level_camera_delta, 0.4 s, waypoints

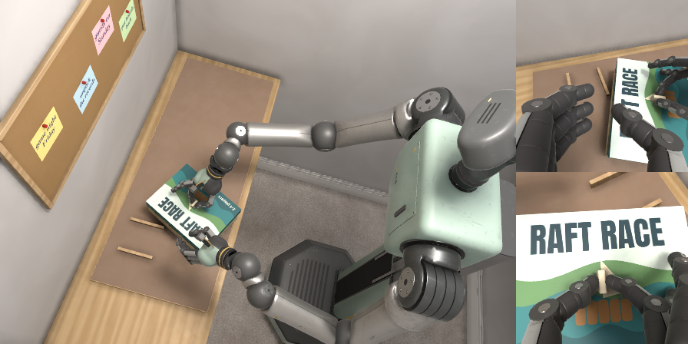R -32 1287 515, -38 86 -33, -76 -9 64, 4, tips 0 -11 145, 23 80 145, 0 10 146, -23 84 143. L -41 1193 356, -68 57 46, 56 0 83, 20, tips 0 20 145, 23 -18 147, 0 -18 147, -23 -18 146. Base. Camera 1408, 12 89 44, 99 -14 0

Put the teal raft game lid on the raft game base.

R494502493502501497496t500507497i500500500m500489495r500505496 L500500500500500500499t500500500i500500500m500499500r500500500 B500500500
